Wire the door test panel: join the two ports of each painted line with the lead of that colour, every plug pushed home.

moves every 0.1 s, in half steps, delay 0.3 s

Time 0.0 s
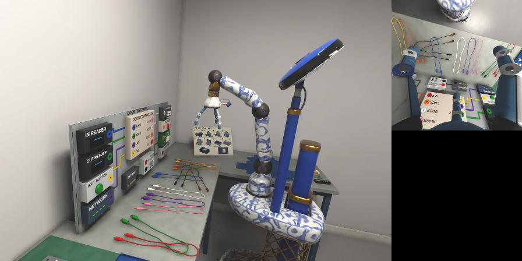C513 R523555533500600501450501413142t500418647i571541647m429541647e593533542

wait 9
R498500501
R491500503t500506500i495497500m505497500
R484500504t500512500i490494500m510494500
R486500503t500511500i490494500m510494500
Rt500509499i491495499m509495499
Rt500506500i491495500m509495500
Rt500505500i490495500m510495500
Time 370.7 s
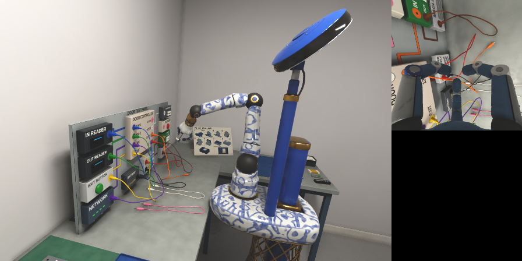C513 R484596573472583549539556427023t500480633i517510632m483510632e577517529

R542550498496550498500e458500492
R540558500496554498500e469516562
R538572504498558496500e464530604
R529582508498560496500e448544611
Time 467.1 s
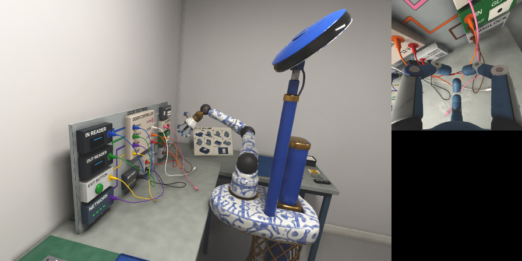C513 R481594605435576502568557547023t500481632i517510632m483510632e593582585

R530552434491438488500
R526554434493438488500
R526556434495438488500
R524558435497438488500
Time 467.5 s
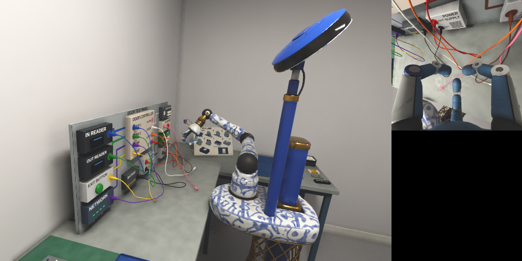C513 R489605591447580470545556569023t500481632i517510632m483510632e591592587

R524558433497438486500
R524562431499438486500e464502504
R524568431501440488500e474478501
R524574431503440488500e468488504
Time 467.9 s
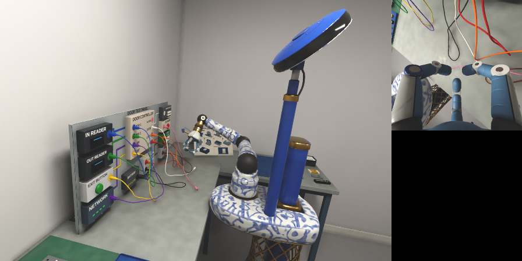C513 R495618576473582450515555582023t500481632i517510632m483510632e584598588

R522578431503442490500e462490502
R521582439504450492500
R517574453504462492500
R510552469502476496500
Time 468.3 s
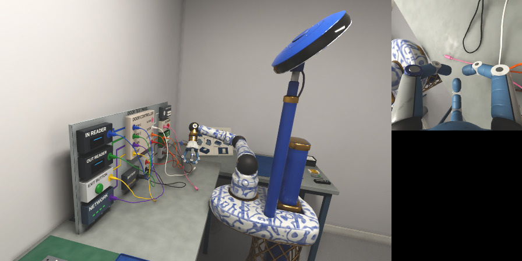C513 R501633561505584446483554583023t500481632i517510632m483510632e577595589

R505534484
R504516494
R502504498
hold
